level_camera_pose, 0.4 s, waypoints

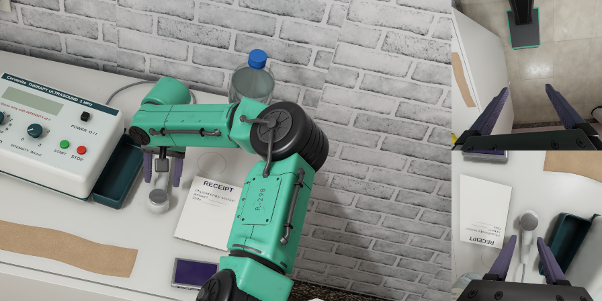R -2 1204 842, 0 100 0, -99 0 12, 44. L -242 935 291, 0 100 0, -18 0 -98, 80. Camera 1242, 8 79 60, 99 -10 0
R499801461500600500401500512044 L440734323500600500482500402080

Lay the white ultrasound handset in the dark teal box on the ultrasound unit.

R500806461501600500401501511044
